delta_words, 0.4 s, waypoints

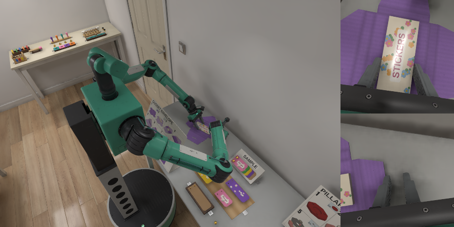R 270 1214 941, 30 90 31, 77 -3 -64, 22. L 131 1217 1058, 40 86 -33, -64 0 -77, 57. Base. Camera 1234, -6 71 70, 100 8 0

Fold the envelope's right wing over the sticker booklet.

R left 4 up 18 away 4 tipaway 0 open 1 L left 1 down 8 away 1 tipaway 0 close 3 B500500500
